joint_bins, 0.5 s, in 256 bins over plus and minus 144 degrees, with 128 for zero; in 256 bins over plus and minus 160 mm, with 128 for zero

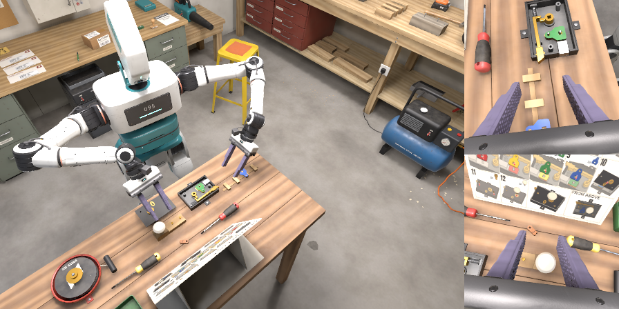R joints 119 46 -110 118 -103 66 66, 534 -160 1063, 57 9 -82, 17 -99 0, 52. L joints 107 66 -115 107 -58 57 -56, 447 206 962, 6 -55 -83, -99 -11 -1, 70. Torso joints 376. Base. Camera 1171 -279 2103, -53 36 -77, 56 83 0

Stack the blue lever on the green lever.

128 128 128 128 128 128 128 103 125 131 129 121 130 133 118 139 128 128 128 128
